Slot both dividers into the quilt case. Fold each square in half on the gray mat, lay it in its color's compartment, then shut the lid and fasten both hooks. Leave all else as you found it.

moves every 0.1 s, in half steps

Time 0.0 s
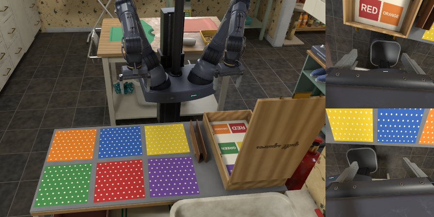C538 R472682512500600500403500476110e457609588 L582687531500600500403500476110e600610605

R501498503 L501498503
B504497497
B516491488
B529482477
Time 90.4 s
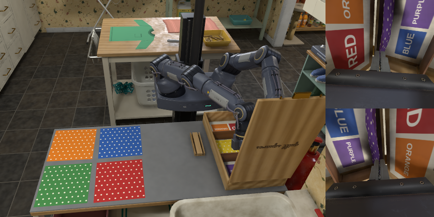C538 R584711423505591458510458410002e538662514 L615711427504591458490542590002e621643529

hold
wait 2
R495500507 L495500507
R493500512502500501500 L493502512
R490502522 L492502521503500499500
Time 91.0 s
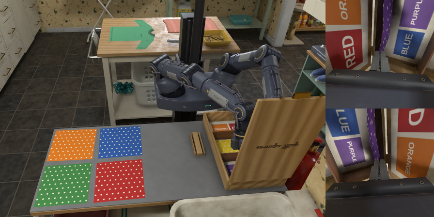C538 R583711424504591458510458410002e537660514 L614711428504591458490542590002e621642529

R490506531503500499500 L492504527
R489506534504500500500 L492508533504500500500
R493508536 L493510534504500501500
R495512535504500500500 L496512533504500501500
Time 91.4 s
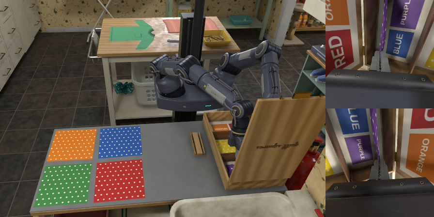C538 R582713430504592461510460409002e532651516 L613713434504592461490540591002e622638532

R495516535504500500500 L496514533504500500500
R494518532504500500500 L496518533504500500500
R496520528504500501500 L496520528504500500500
R496522526504500501500 L496522526506500502500
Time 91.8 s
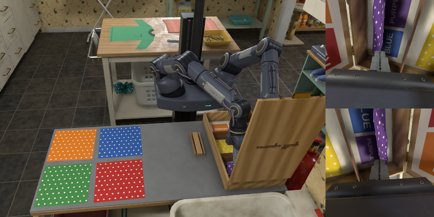C538 R581717437504593464510463408002e530647518 L612717440504593464490537592002e623636534

R497526525504500500500 L495524524506500502500
R497528520504500500500 L496528522
R495528518506500500500 L497528518504500500500
R497528514 L499530515
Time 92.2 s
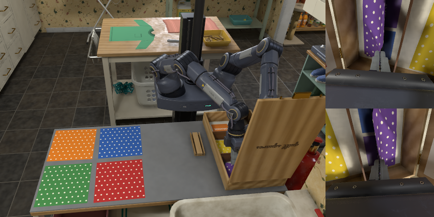C538 R580724441504595468511467406002e529646518 L611724445503594467490533594002e624636535

R498526510504500501500 L498528510504500500500
R497520507 L498520506
R498514506502500501500 L499512504502500501500
L499506504
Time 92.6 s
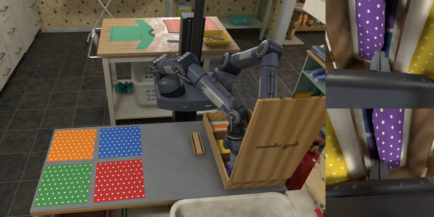C538 R580728442503595469511469406002e529648517 L611728445503595469490531594002e624638533

R499502502
hold
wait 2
R499496497500500500511 L499496497500500500511
R499494491500500500520 L501494492500500500520
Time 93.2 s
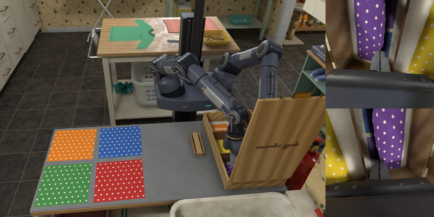C538 R580728442503595469511469406002e530648517 L611728445503595469490531595002e624638533

R500494489 L500496489
R500496494 L499496491
R499496497 L499496497
hold
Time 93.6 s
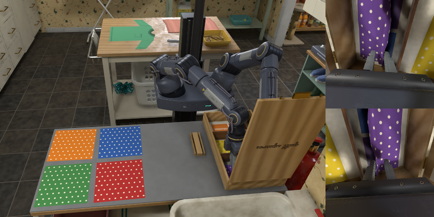C538 R581728440503595469511469405022e530650516 L612728443503595469490531595022e624639532

R499498502 L499496502
hold
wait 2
R498488506 L499488504
R496474509 L498474510
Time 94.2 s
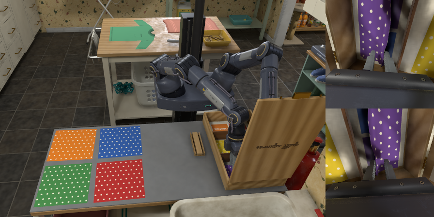C538 R581727440503595469511469405022e530650516 L612727443503595469489531595022e624639532

R495456518 L495456518
R493444525501500498503 L491444524500500500503
R485440533506500500500 L483440534506500500500
R475440542510500502505 L475440542511500500505
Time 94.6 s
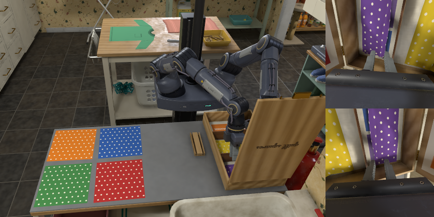C538 R579717445503596471511471405022e527642520 L610717448503596471489530595022e624633537

R466448549513500501500 L464448548513500501500
R457460552515500501506 L457460552515500501506
R445474554516500502500 L446474552516500502500
R440488552516500502504 L440488550516500502504
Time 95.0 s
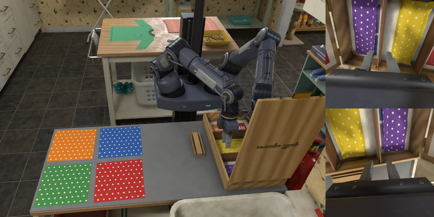C538 R572708454503598479511479403033e518633524 L603708457502598479489521597033e621627542

R434496550516500502500 L436496550516500502500
R433500547515500501505 L434500550515500501504
R433500547515500501500 L435502548513500501500
R435500548514500503503 L435500548513500501504
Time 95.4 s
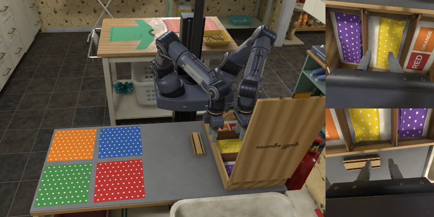C538 R557708465502600491511491401042e507627528 L588708468501600491489509599041e616625543

R440500546512500502500 L440500546512500502500
R445500543510500502500 L445500543512500502500
R457498533508500501500 L458500531508500501500
R475498520506500500500 L473498520506500500500
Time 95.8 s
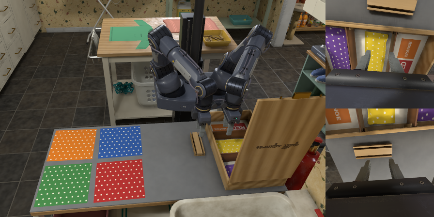C538 R545708473500600498511498401045e499623533 L576708476500600498489502599045e612625543

R488500510 L488500510
R496500505502500501500
hold
L501498503
hold
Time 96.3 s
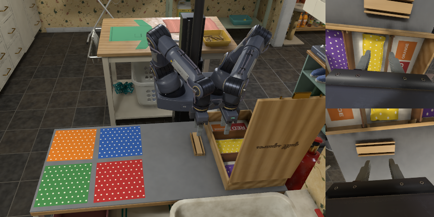C538 R544708474500600500511500401045e498623533 L575708477500600500489500599045e611625543

hold
R502498501
hold
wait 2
B500497500
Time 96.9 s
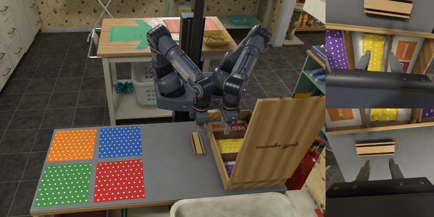C538 R544708474500600500511500401045e499623533 L575708477500600500489500599045e611625543

B500489500
B500476500
B500463500
B500452500
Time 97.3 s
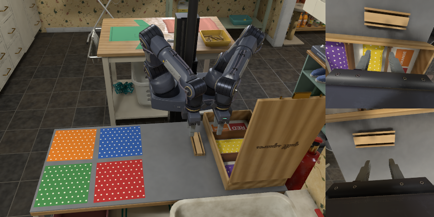C538 R533708473500600500511500401045e490623532 L563708476500600500489500599045e602625542

B500444500
B500438500
B500434500
B501434500
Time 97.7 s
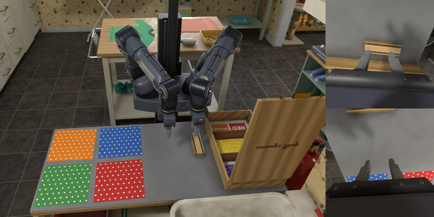C538 R506708470500600500511500401045e464623529 L537708473500600500489500599045e577625539

B501437500
B500444499
B500450499
B500460500
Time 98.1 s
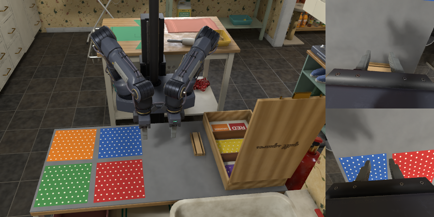C538 R482708467500600500511500401045e440623526 L513708470500600500489500599045e552625536

B500472500
B500484500
L503498503
hold
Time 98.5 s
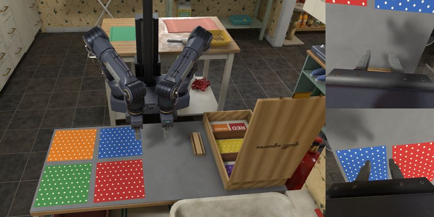C538 R477708466500600500511500401045e432623525 L508708470500600500489500599045e545625535

hold
hold
hold
hold
hold
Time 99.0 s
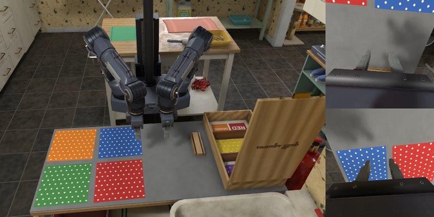C538 R477708466500600500511500401045e432623525 L508708470500600500489500599045e545625535

R492502505 L492502505
R479506509 L479506509
R465510514 L464510516
R452512518 L454514521
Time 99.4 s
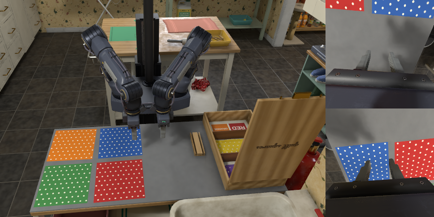C538 R472710468500600500511500401045e429622527 L503710472500600500489500599045e543625535

R445516522 L445516522
R439518524 L439518524500498500500
R438518523500498500500 L439518524
R438518523 L439520524
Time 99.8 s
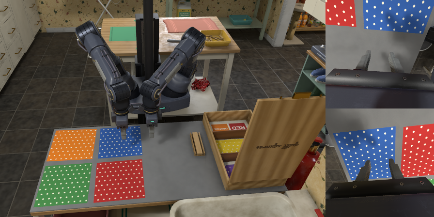C538 R459714473501600500512500401045e422620531 L490714476500600500488500599045e536626533

R439518524 L439518524
R439518524 L439520526
R439518524 L439518524499498502500
R442522523 L444522524
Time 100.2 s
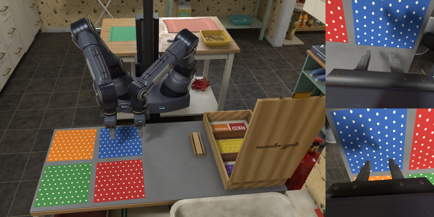C538 R448718477501600500512500401045e416618536 L478718481500600500488500599045e528627532

R450532519 L452530520
R459542517 L459542517
R477550510 L477550510
R493550506499498502500 L492552505
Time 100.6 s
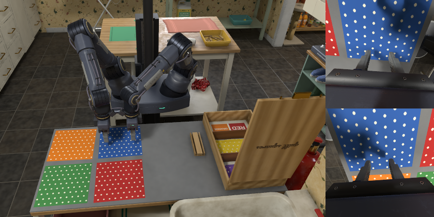C538 R438728480500600500512500401045e413619536 L469728484500600500487500599045e522631530

R501542503 L501542503
R501526503500500500500 L503526503
R501512503 L501512503
hold
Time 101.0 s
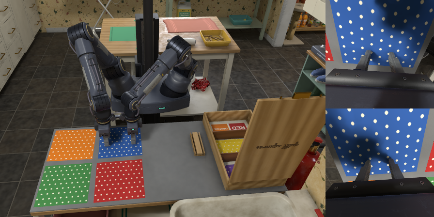C538 R438733480500600500513500401045e413622532 L469733484500600500487500599045e520633528

hold
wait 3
R501500503 L501502503
R501504503 L501504503
L501506503
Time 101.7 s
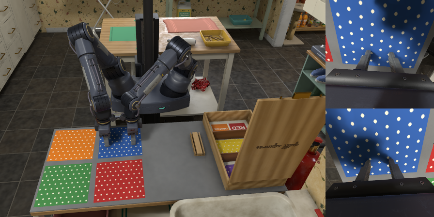C538 R439734480500600500513500401045e413622532 L469734484500600500487500599045e520634527

R502504501 L501506503
R502504501 L503506503
R501506503500500500497 L503508503500500500497
L501506503
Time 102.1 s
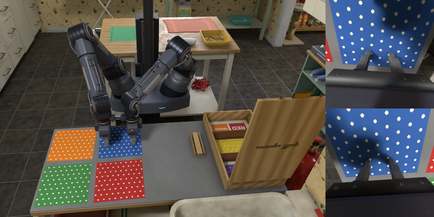C538 R439734480500600500513500401045e413622532 L469734484499600500487500599045e520634527

hold
R502504501
hold
hold
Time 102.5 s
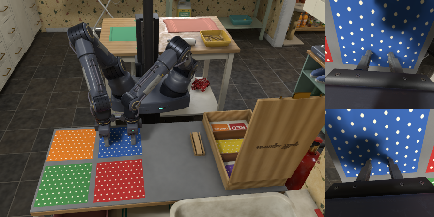C538 R439734480500600500513500401042e413622531 L469734484500600500487500599042e520634527

R501504503500500500495 L503504503500500500494
hold
R501502503500500500495 L504504501500500500496
hold
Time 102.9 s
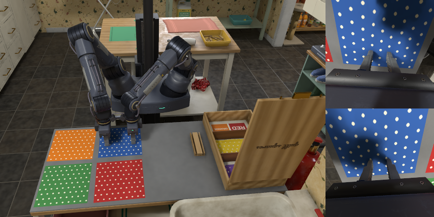C538 R439734480500600500513500401033e413622532 L469734484499600500487500599033e520634527

R501504503500500500495 L501504503500500500495
hold
R501504503500500500495 L501506503501500498495
hold
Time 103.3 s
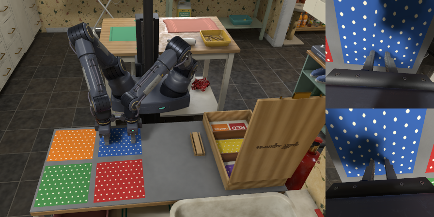C538 R439734480500600500513500401024e413622532 L469734484500600500487500599024e520634527

R501504503500500500495 L503506503500500500495
hold
R501504503500500500495 L503504503500500500495
hold
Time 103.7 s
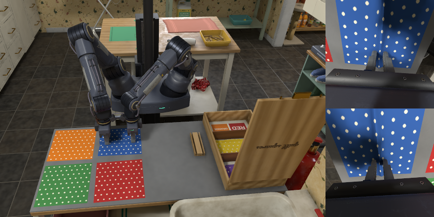C538 R439734480500600500513500401015e413622532 L469734484500600500487500599015e520634527

R501502503500500500492 L502506501500500500492
R501504503500500500492 L502506501500500500492
R501504503500500500495 L503504503500500500495
hold
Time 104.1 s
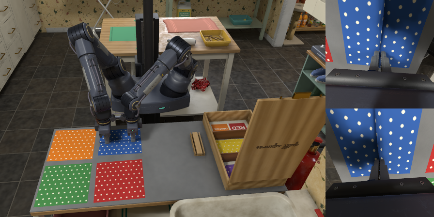C538 R439734480500600500513500401002e413622532 L469734484500600500487500599005e520634527

hold
L504506501
hold
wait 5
R501496503 L502498501
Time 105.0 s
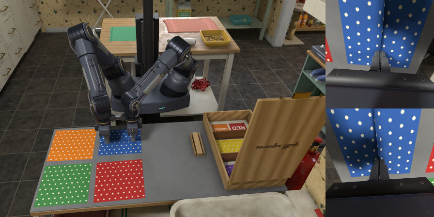C538 R439734480500600500513500401002e413622532 L469734484499600500487500599002e520634527

R499488502 L502490501
R500474500 L503476499
R503462497 L503462499
R505456493 L503456493
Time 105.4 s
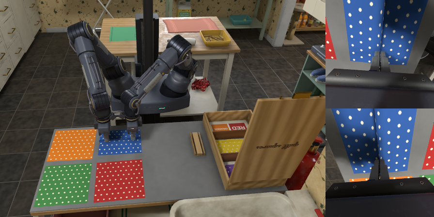C538 R438731479500600500512500401002e413620534 L469731483500600500487500599002e521632528

R502458488 L502456488
R503458482497500501500 L505458482498500499500
R504460478 L504458478496500499500
R505460476496500500500 L506460474496500499500
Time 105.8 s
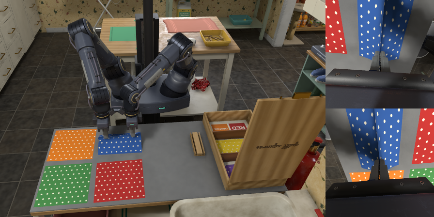C538 R439721475500600499513499401002e413619536 L470721479500600499487501599002e522630530

R504462474496500499500 L504464472496500499500
R505466470496500499500 L505468470496500500500
R507470466496502500500 L507470466496502500500
R506478462496502500500 L509476460494502500500
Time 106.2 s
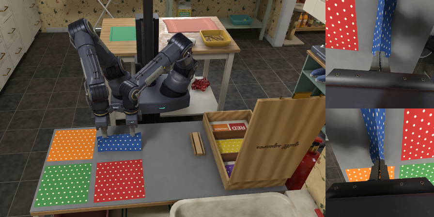C538 R440713469501600496512496401002e414619536 L471714472500600496488504599002e522631529

R507484460494500500500 L508484458
R505492459494500500500 L505492459494500498500
R505496464 L505498464494500500500
R504498472496502499500 L504498472
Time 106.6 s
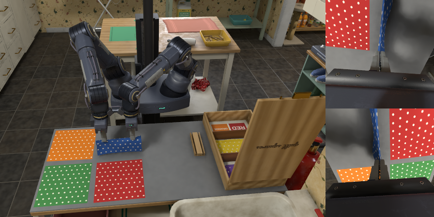C538 R441712460501600493512493401002e415621532 L472712464501600492489508599002e520634527

R505498482 L505500481
R502500494497500501500 L503498493498500499500
hold
hold
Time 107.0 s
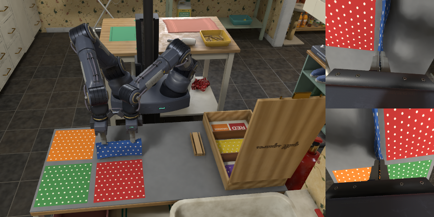C538 R441712457501600491511491401002e416622530 L472712461501600491488509599002e520636526

hold
hold
hold
hold
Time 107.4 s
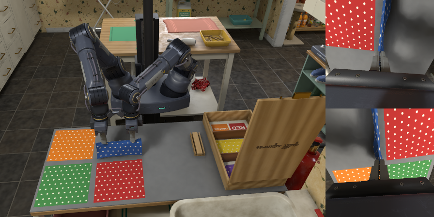C538 R441712457501600491511491401002e416622530 L472712461501600491488509599002e520636526

L503500503
hold
hold
hold
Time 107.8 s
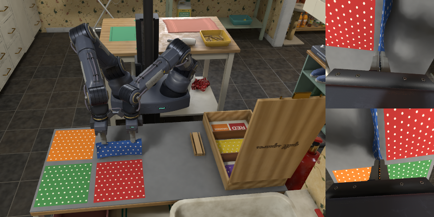C538 R441712457501600491511491401002e416622530 L472712461501600491488509599002e520636526

hold
hold
hold
R500502504 L500504504
R500508506 L501508509
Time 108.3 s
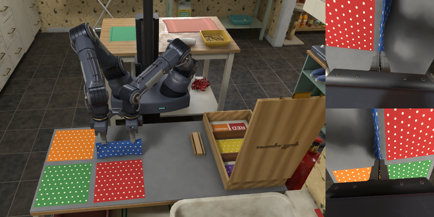C538 R441712458501600491511491401002e416622530 L472713461501600491488509599002e520636526

R500508517498500499500 L500508517498500499500
R497506529496500499500 L498504527496500500500
R497502535494500500500 L499502536494500500500
R498502538494500500500 L498502538492502499500
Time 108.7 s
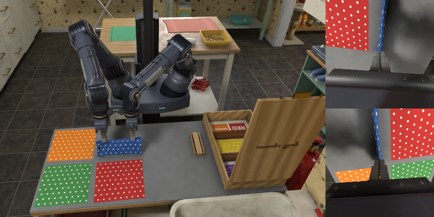C538 R440714463501599488511488401002e414620534 L471714467501599488489512599002e521632529

R498504540494500500500 L498504538494500500500
R496504537494500500500 L498506538494500500500
R496506537494500500500 L498508538494500500500
R498508538492500499500 L496508537492500499500
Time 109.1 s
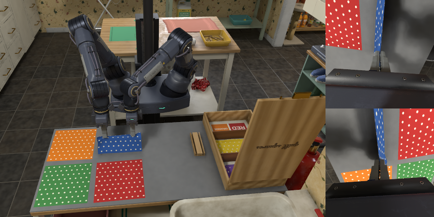C538 R440715471502599483511483402002e412617541 L471716474502599483489517598002e522627534

R498510538492500499500 L496510537492500499500
R497510535494500500500 L497510535494500500500
R497514535494500500500 L499514536494500500500
R498516533492500499500 L498516533492500499500
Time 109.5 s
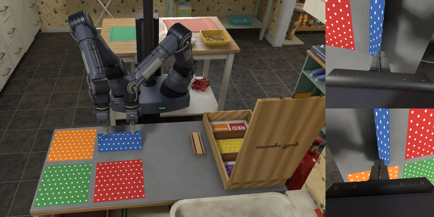C538 R439718478503598478511478403002e411614547 L470719482502597478489522597002e521623538

R498518533492500499500 L498518533492500499500
R499520532492500499500 L499520532492500499500
R499522530492500499500 L499522530492500499500
R498524527491500501500 L498524527492500499500
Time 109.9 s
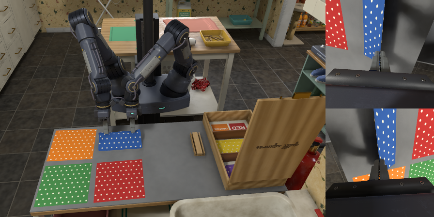C538 R438723484503596472511472405002e411613551 L469723488503596472489528595002e518621542

R497528525489500500500 L500528523490500498500
R498530521490500498500 L500530522490500498500
R501530515490500498500 L500530517490500498500
R500528511492500499500 L499528513492500499500
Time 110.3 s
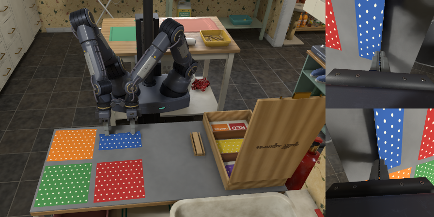C538 R438730488504594465511465407002e412613550 L468730491504594465490535593002e513621545

R502520507494500500500 L502522507494500500500
R500512504496500500500 L502514505496500500500
R500506504
R500502504 L501500503498500499500
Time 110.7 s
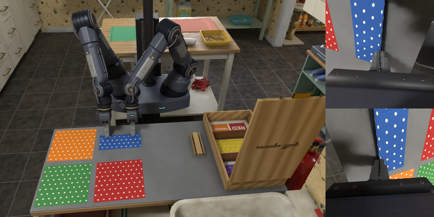C538 R437733488504593463511463408002e415613548 L468733492504593463489537592002e509621546

hold
hold
R502498501498500499500
R502496501498500499511 L502498501500500500511
